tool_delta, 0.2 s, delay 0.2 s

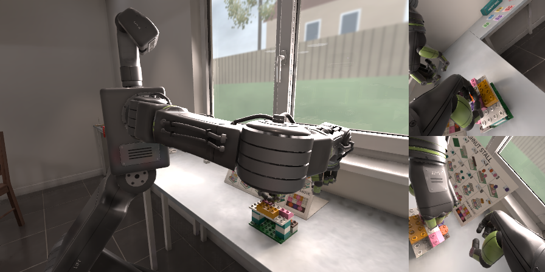R 326 322 588, 0 100 0, 41 0 91, 5, tips 18 32 106, 18 62 108, 6 43 74, -10 40 66, -21 39 60. L 204 381 642, 0 100 0, -61 0 79, 0, tips 18 -37 106, 19 -51 107, 6 -44 74, -10 -40 66, -22 -39 59. Base. Camera 1234, -1 22 97, 100 3 0

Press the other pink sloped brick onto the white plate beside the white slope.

R500500500500500500501t500500500i500500500m500500500r500500500l500500500 L503503503500500500501t500495500i500500501m500500500r500500499l500500499 B500500500
